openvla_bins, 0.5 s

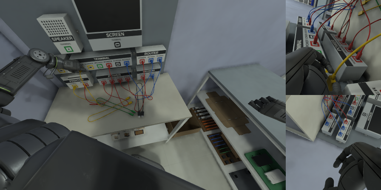R 494 35 404, 39 -39 83, -90 -34 27, 13, tips 15 22 90, 15 57 91, 6 36 62, -8 34 55, -18 33 50. L -407 -151 626, -10 13 99, -98 16 -12, 11, tips 14 -23 91, 14 -56 92, 5 -36 62, -9 -33 55, -18 -34 49. Base. Head 21 52. Camera 1459, 0 -61 -79

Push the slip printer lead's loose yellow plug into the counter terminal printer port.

128 128 128 128 128 128 42 128 128 128 128 128 128 128 128 128 128 128 128 128 128 128 128 128 128 125 128 127 11 129 124 128 129 132 128 128 128 128 128 128 128 128 129 129 128 128 128 128 128
